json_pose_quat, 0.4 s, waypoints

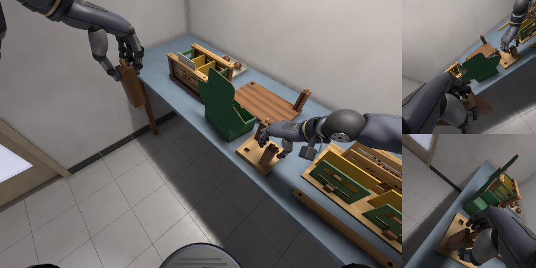R 448 -229 120, 0 0 -100, 74 68 0, 48, tips 15 16 124, 21 78 126, 4 78 125, -12 79 122, -28 80 109. L 471 159 392, 0 0 -100, -66 75 0, 25, tips 15 -25 124, 21 -65 126, 4 -65 125, -12 -59 122, -28 -61 109. Base. Head 0 52. Camera 126 0 608, 62 0 -78, 0 -100 0
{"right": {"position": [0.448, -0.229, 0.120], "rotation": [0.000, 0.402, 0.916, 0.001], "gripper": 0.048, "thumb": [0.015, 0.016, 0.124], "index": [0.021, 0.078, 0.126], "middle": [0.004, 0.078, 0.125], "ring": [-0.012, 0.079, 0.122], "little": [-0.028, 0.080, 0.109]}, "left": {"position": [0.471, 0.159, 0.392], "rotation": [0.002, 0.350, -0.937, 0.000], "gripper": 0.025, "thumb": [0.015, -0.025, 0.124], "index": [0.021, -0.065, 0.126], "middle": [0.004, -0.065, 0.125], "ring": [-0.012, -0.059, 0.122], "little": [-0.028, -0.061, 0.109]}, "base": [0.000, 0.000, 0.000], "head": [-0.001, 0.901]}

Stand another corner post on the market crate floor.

{"right": {"position": [0.448, -0.229, 0.117], "rotation": [0.001, 0.403, 0.915, 0.002], "gripper": 0.041, "thumb": [0.015, 0.021, 0.124], "index": [0.021, 0.073, 0.126], "middle": [0.004, 0.074, 0.125], "ring": [-0.012, 0.075, 0.122], "little": [-0.027, 0.075, 0.109]}, "left": {"position": [0.470, 0.160, 0.392], "gripper": 0.010, "thumb": [0.017, -0.042, 0.120], "index": [0.020, -0.055, 0.123], "middle": [0.004, -0.058, 0.123]}, "head": [0.001, 0.901]}
